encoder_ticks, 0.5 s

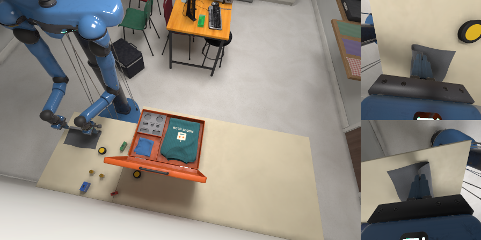R joints -14 0 102 1 -105 -76, 412 -131 86, -7 0 -100, -100 0 7, 3. L joints -19 1 100 2 -106 -70, 406 94 85, -8 0 -100, 100 0 -8, 2. Torso joints 779. Base. Camera 793 766 1377, -43 -3 -90, -18 98 5
1891,2051,3203,2057,848,1180,3,1828,2064,3186,2067,846,1248,2,779,0,0,2048

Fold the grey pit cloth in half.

1914,2167,3021,2060,884,1157,6,1860,2169,3015,2072,884,1214,0,779,0,0,2048
